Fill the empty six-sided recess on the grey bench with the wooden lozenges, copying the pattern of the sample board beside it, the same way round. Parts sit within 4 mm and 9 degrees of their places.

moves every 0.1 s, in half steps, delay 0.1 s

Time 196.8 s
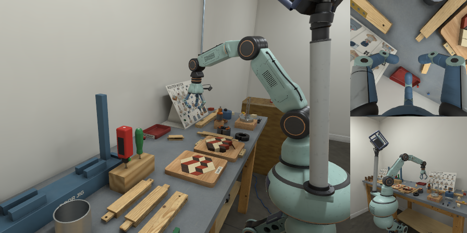C517 R529584573499600500473500404045t500469632i527515633m474515632e585500511

B501483501
B501481501
B501478501
B502475502
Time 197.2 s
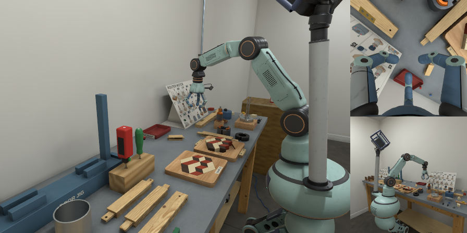C517 R533584582499600500473500404045t500469632i527515633m474515632e588500518

B502473502
B502471502
B502469502
B502468502
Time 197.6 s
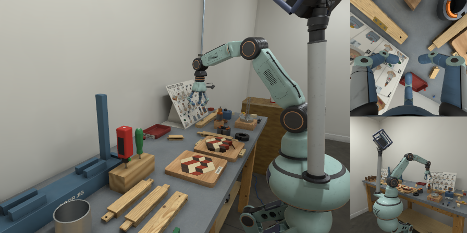C517 R537584592499600500474500403045t500469632i527515633m474515632e593500530

B502466502
B502464503
B502462503
B502462503
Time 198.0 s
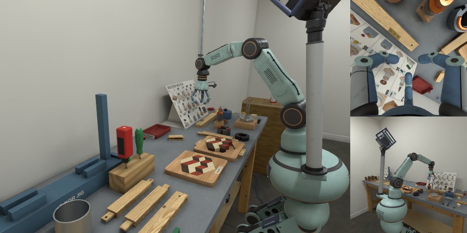C517 R542584606499600500475500403045t500469632i527515633m474515632e599500544

B502462503
B502461503
B502461502
B503460502
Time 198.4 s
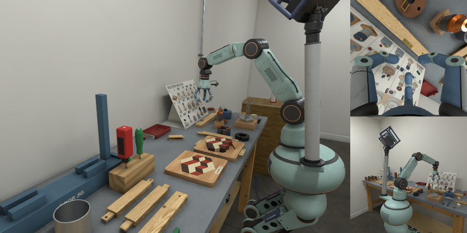C517 R548584620499600500475500403045t500469632i527515633m474515632e605500559

B503461503
B502461503
B502463503
R501500499 B502464502
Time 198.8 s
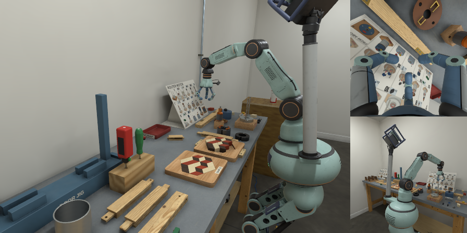C517 R554584637499600500476500403045t500469632i527515633m474515632e611500574

B502465502
B502466502
B502468503
B502470502
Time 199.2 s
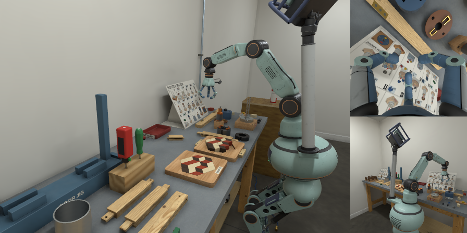C517 R558585649499600500477500403045t500469632i527515633m474515632e616500588

B502472502
B502474502
B501477502
B501479501
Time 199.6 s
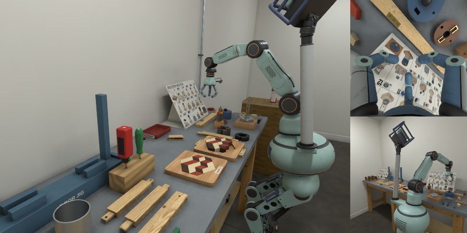C517 R562585659499600500477500403045t500469632i527515633m474515632e620500599

B501482501
B501485501
B501488501
B500491501
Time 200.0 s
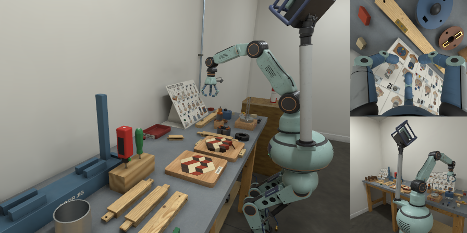C517 R564585665499600500478500403045t500469632i527515633m474515632e622500605

B500494500
B500497500
hold
hold
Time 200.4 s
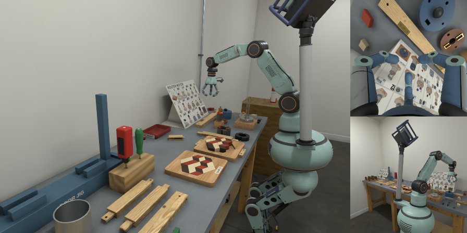C517 R565585666499600500478500403045t500469632i527515633m474515632e623500606

hold
hold
R500492514501500501500
R500486530504500504500
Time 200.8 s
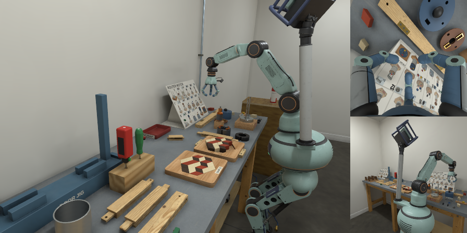C517 R564584667499600500478500403045t500469632i527515633m474515632e623500607

R506490550507500510500
R509500565509502513500
R512512580514502517500
R510524584515502519500
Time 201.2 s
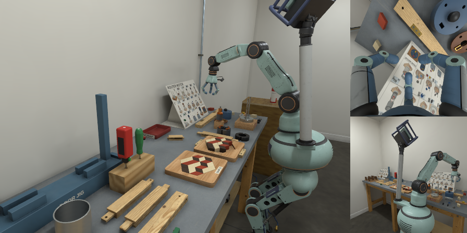C517 R566584681490599507477505403045t500469632i527515633m474515632e625501611

R503536582512500513500
R490546580508500509500
R477552571504498504500
R466556563503494500500
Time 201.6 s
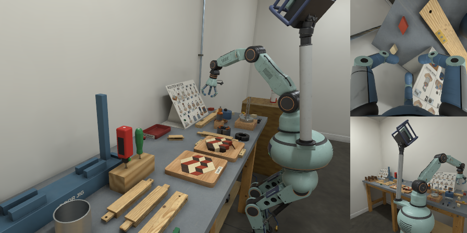C517 R564593698483598512477508403045t500469632i527515633m474515632e623511621

R456562552506480497500
R449564542507468496500
R452560531507466496500
R458554523506470497500
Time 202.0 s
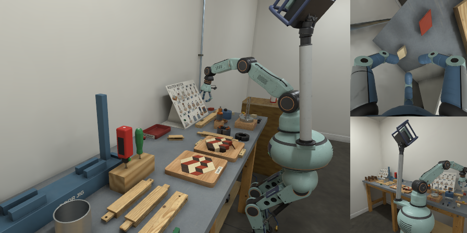C517 R553607708484598513499513401045t500469632i527515633m474515632e615529631

R468546516504478499500
R478534512503488500500
R487522507503494500500
R491514503
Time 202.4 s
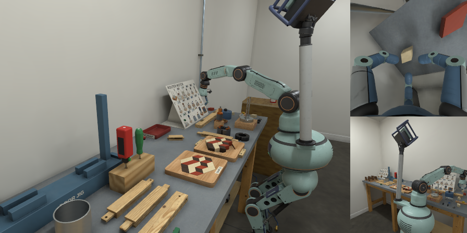C517 R549613710483598513508514401045t500469632i527515633m474515632e612540635

R494506503
R499504501
hold
hold
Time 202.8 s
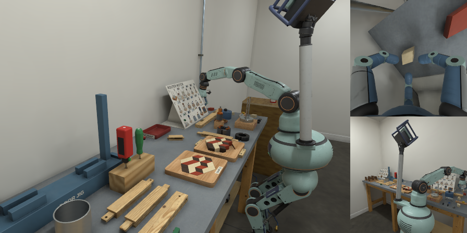C517 R548614711483598513508515401045t500469632i527515633m474515632e612541635

R498502504
R500508508500498500500
R500518506
R501526501
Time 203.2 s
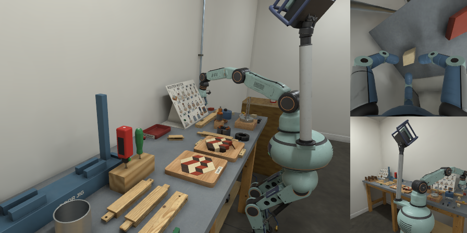C517 R548616712483598513508514401045t500469632i527515633m474515632e612544636

R500522500
R500512500
R500504500
hold
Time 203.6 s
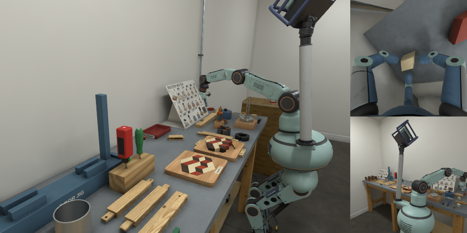C517 R548619712483598513509515401045t500469632i527515633m474515632e611545636

hold
R500500500t500503500i496498500m504498500
hold
Rt500505500i496498500m504498500
Rt500505500i496498500m504498500
Rt500504500i496498500m504498500
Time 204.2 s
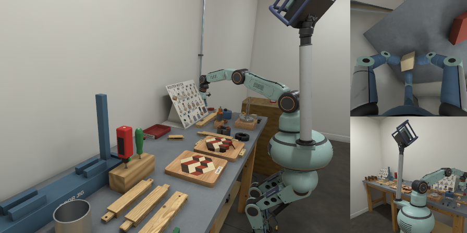C517 R548619712483598513508515401036t500474632i523513633m478513632e611545636

Rt500503500i496498500m504498500
Rt500503500i496498500m504498500
Rt500503500i496498500m504498500
Rt500499499i499499499m501499499
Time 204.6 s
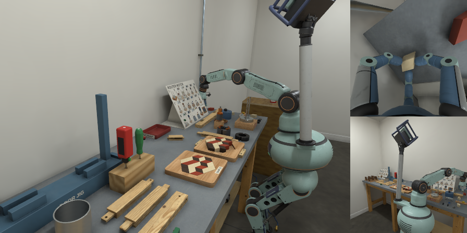C517 R548619712483598513508515401028t500477633i519511633m481511633e611545636

Rt500501498i497498497m503498497
R504496499
R510486496t500503499i497498499m503498499
R517472495
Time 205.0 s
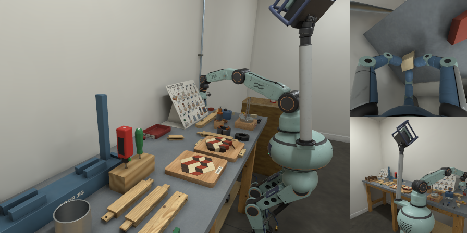C517 R549618712483598513509515401027t500476632i517510632m483511632e612542635

R524462491m502497499
R537450484
R550438478
R558430462
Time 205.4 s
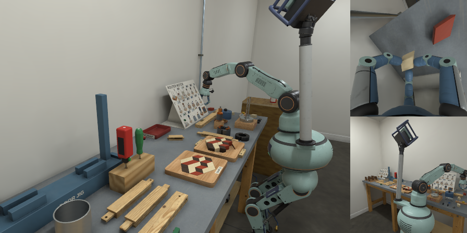C517 R557608708483598513508515401027t500476633i517510632m483511632e617527631

R563430441
R559434420
R547440404499498499500
R536444392499494499500i499497499m502497499
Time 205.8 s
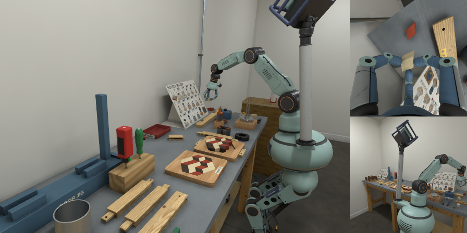C517 R569593692482597514509516402027t500476633i517510632m483511632e626504616

R529448385499490499500
R525450381499484499500
R519454380499482499500
R516460380497480497500
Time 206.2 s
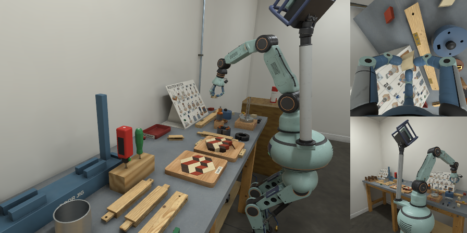C517 R575583667481597513518516403027t500476633i517510632m483511633e636488596

R514464380496478498500
R511468377497476500500
R508474374499474499500
R507480373499474499500
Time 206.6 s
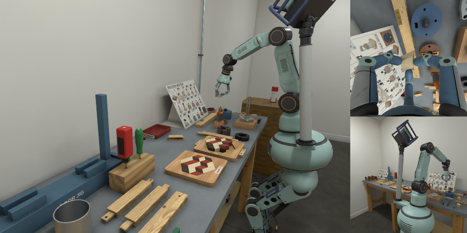C517 R578576640479597509535516408027t500476633i517510632m483511633e648480579

R505484374497474500500
R503490374497472500500
R501494373497470500500
R500500371496470498500
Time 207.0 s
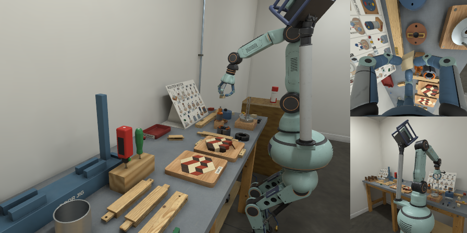C517 R579574613478597505553516417027t500476633i517510632m483511633e661478569

R498506373497472497500
R497512374497472500500
R494518371497472500500
R494522371497474500500
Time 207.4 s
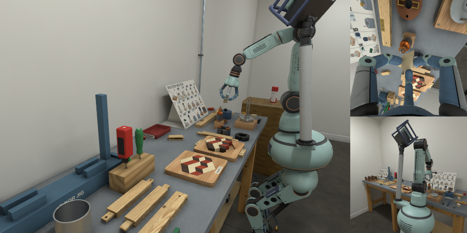C517 R579577585478598500569516429027t500476633i517510632m483511633e669477570

R493528375497474500500
R491534377497476500500
R490540375497478500500
R488544377497480500500
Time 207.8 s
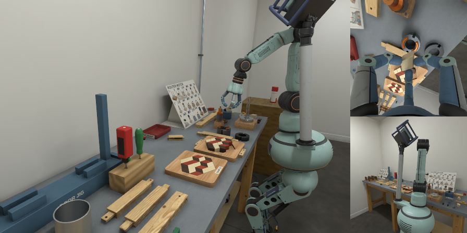C517 R578585555479598497581516443027t500476633i517510632m483511633e664478574

R488550377497480500500
R487556384497484500500
R485560385496490501500
R486560392496494501500
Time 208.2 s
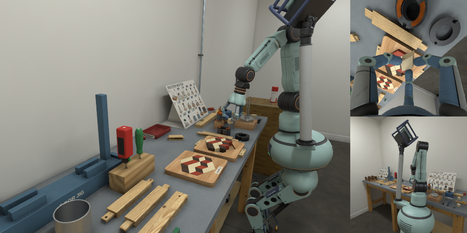C517 R575596534479598494586515451027t500476633i517510632m483511633e647480569

R487558408
R490552425
R490540443
R494530462
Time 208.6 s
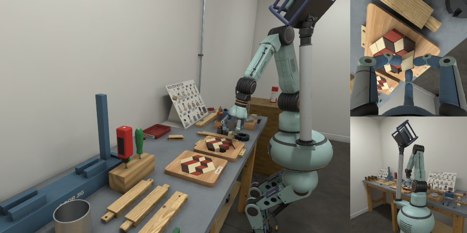C517 R573606517480598494586515452027t500476633i517510632m483511633e634484560

R495520477
R499512487
hold
hold
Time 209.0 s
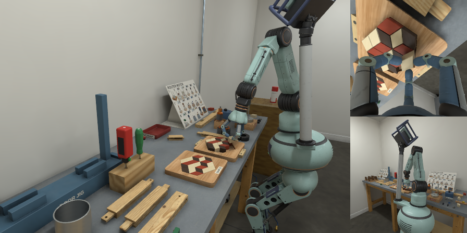C517 R573609514479598493586515452027t500476633i517510632m483511633e631486557

hold
R497502497500502497500
R497504494500504494500
R497504491502506493500
R497506491500506494500
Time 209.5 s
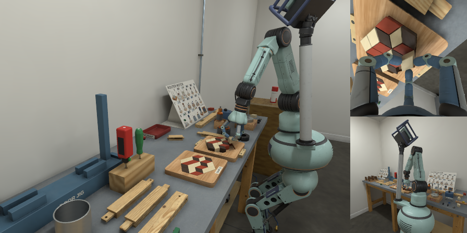C517 R573610513482598493586513450027t500476633i517510632m483511633e630487556

R500510494
R501510499
R501510501
R500512500
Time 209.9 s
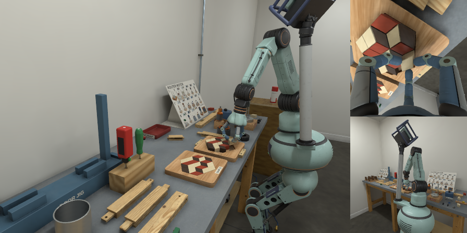C517 R573612512483598494585511448027t500476633i517510632m483511633e628487555

R500512500
R500512500
R499510501
R499510501
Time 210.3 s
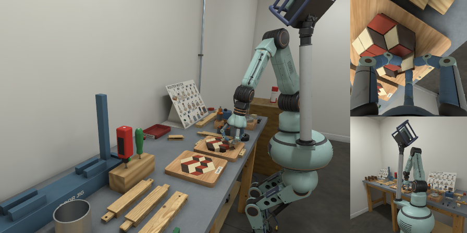C517 R572615512483598494585511448027t500476633i517510632m483511633e626488554

hold
R500502500
hold
hold
R500502500t500502499i500499500m501498499
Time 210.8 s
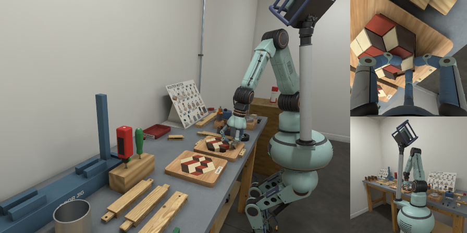C517 R572616512483598494585511448027t500476633i517510632m483511633e626489553

Rt500501500i500499500m500499500
Rt500498500i502501500m498501500
Rt500496500i504502500m496502500
R500492500t500491502i508505500m492505500
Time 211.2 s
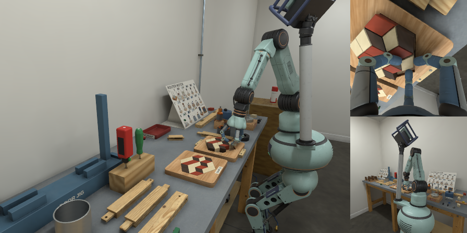C517 R572616512483598494585511448030t500475633i519511633m481511633e626489553

R500482503t500491500i507505500m492504500
R504472513500502500500t500497500i505503500
R506464527499506499500t500501499
R508452550495514494500
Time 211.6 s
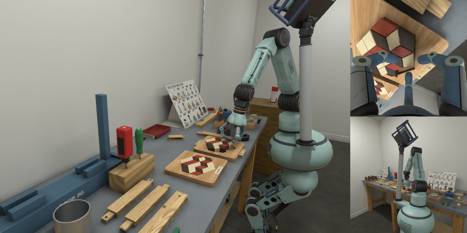C517 R573610515484598494584511446045t500468633i526515633m474515633e630486557

R509444571490522493500
R513440590488530490500
R517442602488536487500
R515446607492540486500
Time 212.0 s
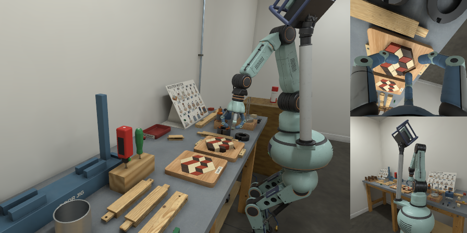C517 R576597534489599487571499430045t500469633i526515633m473515633e644481569

R515452609496544487500
R516458611500548489500
R519464614505550490500
R519470617507552490500
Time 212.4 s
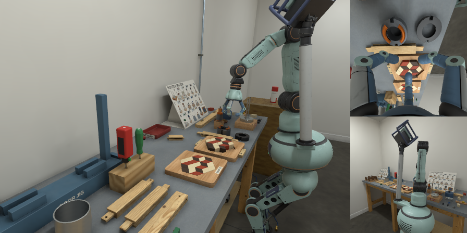C517 R580588558492599488542493410045t500469633i526515633m473515633e657478573

R520474615507552490500
R520478618509550492500
R523484621509546492500
R523490621507544490500
